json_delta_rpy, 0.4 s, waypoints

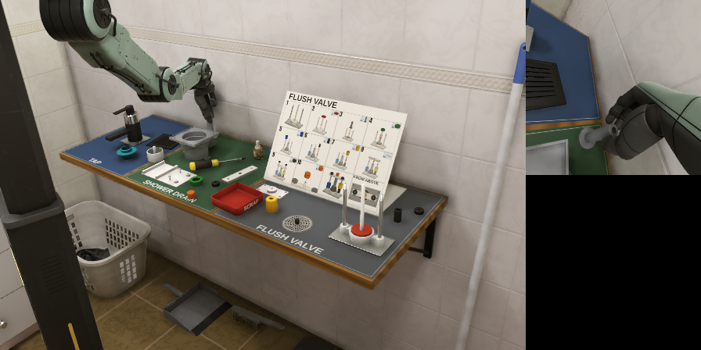R 622 560 92, 19 -8 -98, 39 92 0, 24, tips 20 34 149, 31 77 150, 8 77 150, -14 48 80. Base. Camera -185 -1135 802, 46 75 -47, 84 -55 -6

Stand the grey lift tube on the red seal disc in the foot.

{"arm": {"position": {"x": -0.2, "y": 0.2, "z": -3.4}, "rotation": {"roll": 0.0, "pitch": 0.2, "yaw": -0.7}, "grip": 0.02, "thumb": {"thumb_x": -0.1, "thumb_y": 2.1, "thumb_z": 0.0}, "index": {"index_x": 0.1, "index_y": -3.8, "index_z": 0.2}, "middle": {"middle_x": 0.0, "middle_y": -9.2, "middle_z": 0.1}, "ring": {"ring_x": 0.0, "ring_y": 0.1, "ring_z": 0.0}}}
